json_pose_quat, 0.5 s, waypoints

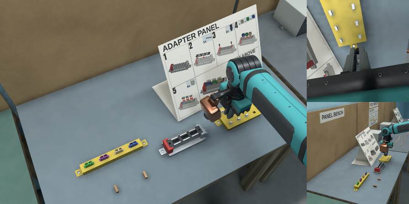R 570 -51 81, 0 -1 -100, -99 -12 0, 9. Camera 124 390 965, 54 -20 -82, -34 -94 0
{"arm": {"position": [0.570, -0.051, 0.081], "rotation": [0.003, 0.749, -0.662, 0.002], "gripper": 0.009}}

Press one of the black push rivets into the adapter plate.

{"arm": {"position": [0.565, 0.053, 0.073], "rotation": [0.000, 0.750, -0.662, -0.001], "gripper": 0.000}}
